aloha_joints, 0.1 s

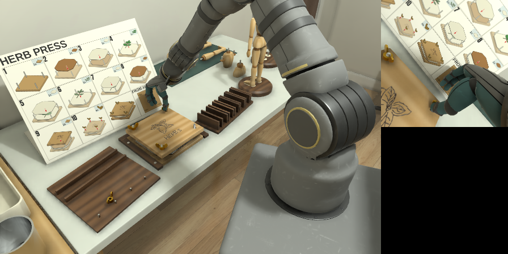R joints 40 41 5 101 67 8 -81, 502 -263 62, 0 1 -100, 94 -34 -1, 37, tips 11 11 104, 17 61 105, 3 61 105. Torso joints 578. Base. Camera 112 434 586, 30 -73 -61, -93 -36 -2
[0.697, 0.724, 0.096, 1.755, 1.162, 0.131, -1.421, 0.46, 0.011, 0.011, 0.104, 0.017, 0.061, 0.105, 0.003, 0.061, 0.105, 0.578, 0.000, 0.000, 0.000]

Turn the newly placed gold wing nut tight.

[0.621, 0.763, -0.043, 1.648, 1.097, 0.238, -1.315, 0.37, 0.013, 0.019, 0.104, 0.017, 0.061, 0.105, 0.003, 0.061, 0.105, 0.578, 0.000, 0.000, 0.000]
